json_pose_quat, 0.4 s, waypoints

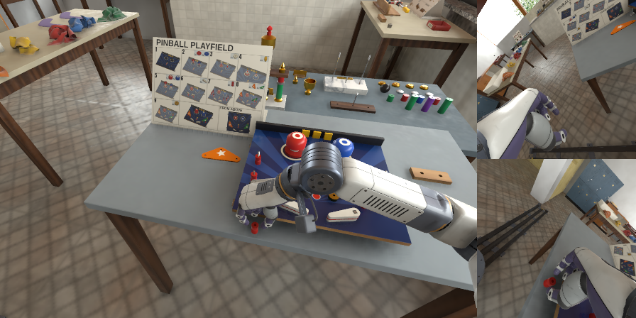R 407 -120 837, 0 0 -100, 43 90 0, 15, tips 15 26 124, 15 68 125, 6 43 75, -10 40 66, -22 39 60. L 379 443 1007, 0 0 -100, -99 10 0, 18, tips 15 -24 124, 15 -70 125, 6 -44 74, -10 -40 66, -21 -39 59. Base. Head -13 44. Camera 130 -18 1329, 70 -16 -70, -22 -98 0
{"right": {"position": [0.407, -0.120, 0.837], "rotation": [0.001, 0.221, 0.975, -0.001], "gripper": 0.015, "thumb": [0.015, 0.026, 0.124], "index": [0.015, 0.068, 0.125], "middle": [0.006, 0.043, 0.075], "ring": [-0.010, 0.040, 0.066], "little": [-0.022, 0.039, 0.060]}, "left": {"position": [0.379, 0.443, 1.007], "rotation": [0.001, -0.670, 0.742, 0.001], "gripper": 0.018, "thumb": [0.015, -0.024, 0.124], "index": [0.015, -0.070, 0.125], "middle": [0.006, -0.044, 0.074], "ring": [-0.010, -0.040, 0.066], "little": [-0.021, -0.039, 0.059]}, "base": [0.000, 0.000, 0.000], "head": [-0.221, 0.769]}

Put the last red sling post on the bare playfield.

{"right": {"position": [0.407, -0.120, 0.823], "rotation": [0.001, 0.221, 0.975, 0.003], "index": [0.016, 0.068, 0.125], "middle": [0.006, 0.043, 0.074], "ring": [-0.010, 0.040, 0.067], "little": [-0.021, 0.039, 0.060]}}
